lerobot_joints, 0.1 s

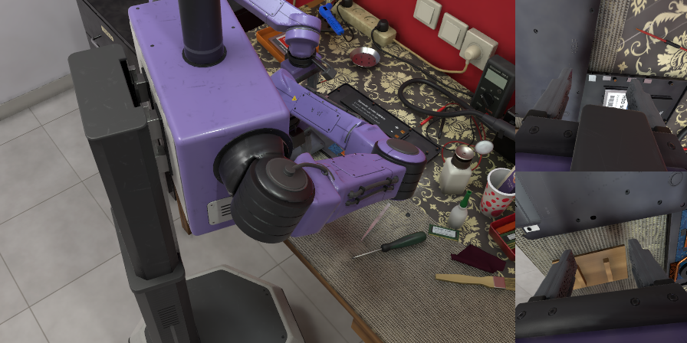R joints 66 -8 74 96 26 111 -30, 264 110 58, 11 -15 -98, 97 24 7, 69. L joints 54 78 95 127 36 86 -44, 361 305 71, 3 6 -100, 96 29 5, 75. Torso joints 785. Base. Camera -107 -685 1096, 21 59 -78, 94 -34 -1
{"right_j1.pos": 66.3, "right_j2.pos": -8.2, "right_j3.pos": 73.7, "right_j4.pos": 95.9, "right_j5.pos": 25.9, "right_j6.pos": 111.1, "right_j7.pos": -29.7, "right_grip.pos": 74, "left_j1.pos": 54.3, "left_j2.pos": 78.2, "left_j3.pos": 95.0, "left_j4.pos": 127.0, "left_j5.pos": 36.2, "left_j6.pos": 86.4, "left_j7.pos": -44.2, "left_grip.pos": 80, "t1.pos": 785.2, "forward.pos": 0.0, "left.pos": 0.0, "turn_left.pos": 0.0}

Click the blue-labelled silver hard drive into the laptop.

{"right_j1.pos": 66.3, "right_j2.pos": -8.2, "right_j3.pos": 73.8, "right_j4.pos": 95.9, "right_j5.pos": 26.0, "right_j6.pos": 111.2, "right_j7.pos": -29.8, "right_grip.pos": 74, "left_j1.pos": 54.2, "left_j2.pos": 66.3, "left_j3.pos": 99.3, "left_j4.pos": 114.9, "left_j5.pos": 45.6, "left_j6.pos": 81.0, "left_j7.pos": -43.0, "left_grip.pos": 80, "t1.pos": 784.7, "forward.pos": 0.1, "left.pos": 0.0, "turn_left.pos": 0.0}
